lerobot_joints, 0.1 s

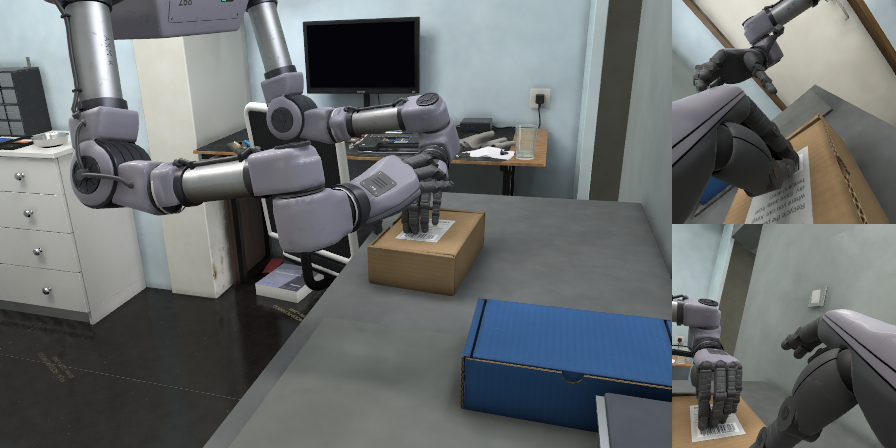R joints 7 16 93 100 -70 -55, 481 -111 1020, 3 82 -58, 51 48 71, 96, tips 15 -12 123, 26 105 124, 5 106 125, -16 107 122, -40 102 103. L joints 10 -5 89 62 -89 -83, 450 27 921, 7 -50 -86, -3 87 -50, 0, tips 14 -45 122, 21 -52 126, 5 -51 125, -11 -47 122, -28 -48 109. Torso joints 666. Base. Camera 769 -923 1297, -42 84 -34, 90 43 -5
{"right_j1.pos": 7.5, "right_j2.pos": 15.6, "right_j3.pos": 93.4, "right_j4.pos": 100.0, "right_j5.pos": -70.4, "right_j6.pos": -54.5, "right_grip.pos": 100, "right_thumb_x.pos": 14.7, "right_thumb_y.pos": -11.9, "right_thumb_z.pos": 123.1, "right_index_x.pos": 25.9, "right_index_y.pos": 105.3, "right_index_z.pos": 124.5, "right_middle_x.pos": 5.0, "right_middle_y.pos": 106.2, "right_middle_z.pos": 125.3, "right_ring_x.pos": -16.1, "right_ring_y.pos": 106.7, "right_ring_z.pos": 122.0, "right_little_x.pos": -39.8, "right_little_y.pos": 102.2, "right_little_z.pos": 103.1, "left_j1.pos": 9.7, "left_j2.pos": -5.0, "left_j3.pos": 89.4, "left_j4.pos": 61.6, "left_j5.pos": -89.0, "left_j6.pos": -82.7, "left_grip.pos": 0, "left_thumb_x.pos": 14.3, "left_thumb_y.pos": -45.2, "left_thumb_z.pos": 121.6, "left_index_x.pos": 20.8, "left_index_y.pos": -52.4, "left_index_z.pos": 126.2, "left_middle_x.pos": 5.0, "left_middle_y.pos": -50.6, "left_middle_z.pos": 125.5, "left_ring_x.pos": -10.7, "left_ring_y.pos": -47.0, "left_ring_z.pos": 121.6, "left_little_x.pos": -28.2, "left_little_y.pos": -47.8, "left_little_z.pos": 109.5, "t1.pos": 666.3, "forward.pos": 0.0, "left.pos": 0.0, "turn_left.pos": 0.0}

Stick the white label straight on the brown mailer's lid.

{"right_j1.pos": 7.6, "right_j2.pos": 15.6, "right_j3.pos": 93.3, "right_j4.pos": 100.0, "right_j5.pos": -70.4, "right_j6.pos": -54.5, "right_grip.pos": 100, "right_thumb_x.pos": 14.8, "right_thumb_y.pos": -11.5, "right_thumb_z.pos": 123.5, "right_index_x.pos": 25.4, "right_index_y.pos": 105.7, "right_index_z.pos": 124.6, "right_middle_x.pos": 5.0, "right_middle_y.pos": 105.7, "right_middle_z.pos": 125.1, "right_ring_x.pos": -15.9, "right_ring_y.pos": 106.6, "right_ring_z.pos": 122.1, "right_little_x.pos": -39.7, "right_little_y.pos": 101.9, "right_little_z.pos": 103.6, "left_j1.pos": 13.4, "left_j2.pos": -4.9, "left_j3.pos": 86.2, "left_j4.pos": 61.7, "left_j5.pos": -89.1, "left_j6.pos": -82.1, "left_grip.pos": 0, "left_thumb_x.pos": 15.3, "left_thumb_y.pos": -48.7, "left_thumb_z.pos": 121.5, "left_index_x.pos": 19.9, "left_index_y.pos": -45.7, "left_index_z.pos": 123.3, "left_middle_x.pos": 5.0, "left_middle_y.pos": -48.3, "left_middle_z.pos": 124.2, "left_ring_x.pos": -10.7, "left_ring_y.pos": -51.0, "left_ring_z.pos": 121.6, "left_little_x.pos": -29.2, "left_little_y.pos": -51.3, "left_little_z.pos": 109.5, "t1.pos": 666.4, "forward.pos": 0.0, "left.pos": 0.1, "turn_left.pos": 0.0}
